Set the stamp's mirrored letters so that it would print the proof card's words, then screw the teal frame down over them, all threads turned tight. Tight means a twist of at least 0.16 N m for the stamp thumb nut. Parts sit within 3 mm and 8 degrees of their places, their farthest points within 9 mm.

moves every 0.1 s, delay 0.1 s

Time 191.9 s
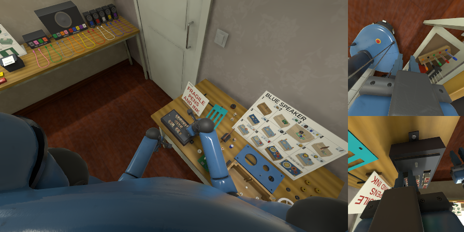C559 R522692343479590539424509436013e553653243 L472726322500600500551500586020e445653248

R500504502489500499500
R500504502491500499500
R500501501495500499500
hold
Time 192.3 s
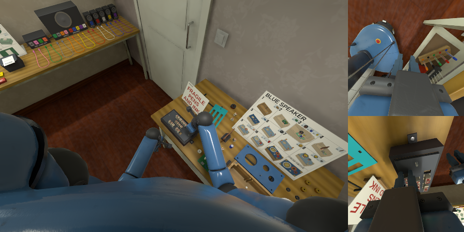C559 R522693343480595524424501435013e551652252 L472726322500600500551500586020e445653247

hold
R500500500500500500507
hold
hold
hold
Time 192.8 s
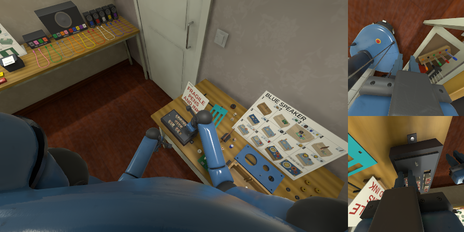C559 R522693343481595524424500435013e551652253 L472726322500600500551500586020e445653248

R500499500
R500491500
R501483498
R507482486499502499500
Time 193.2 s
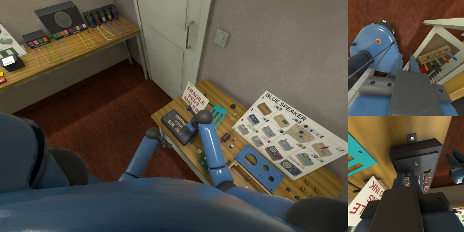C559 R522692343481595524424501435020e551652253 L472726322500600500551500586020e445653248

R515485471497503498500
R523492462496504497500
R530499460495506496506
R535503462493507495500
